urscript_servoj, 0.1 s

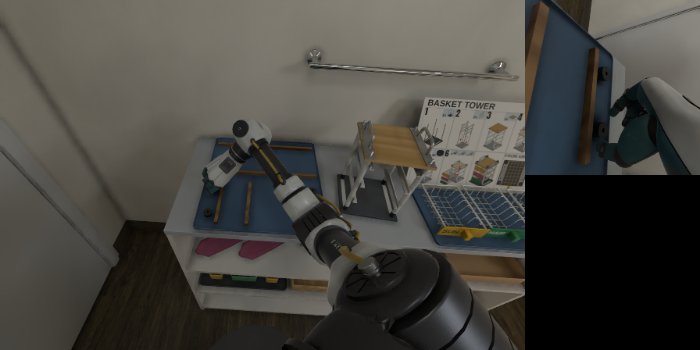R joints 32 31 81 73 -94 -110, 547 -319 37, 49 12 -87, -24 97 0, 23, tips 15 20 124, 15 73 125, 6 44 74, -10 40 66, -22 39 60. Torso joints 306. Base. Head -43 43. Camera 84 -61 627, 49 -50 -72, -68 -73 4
servoj([0.5526, 0.5406, 1.4090, 1.2790, -1.6358, -1.9165])
rq_move(194)
set_thumb([0.015, 0.020, 0.124])
set_index([0.015, 0.073, 0.125])
set_middle([0.006, 0.044, 0.074])
set_ring([-0.010, 0.040, 0.066])
set_little([-0.022, 0.039, 0.060])
set_torso([0.306])
set_base([0.000, 0.000, 0.0000])
set_head([-0.7510, 0.7500])

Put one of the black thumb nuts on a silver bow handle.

servoj([0.5764, 0.5066, 1.3389, 1.2392, -1.6245, -1.9662])
set_middle([0.006, 0.043, 0.074])
set_ring([-0.011, 0.040, 0.066])
set_little([-0.021, 0.039, 0.060])
set_base([0.000, 0.000, 0.0003])
set_head([-0.7492, 0.7476])
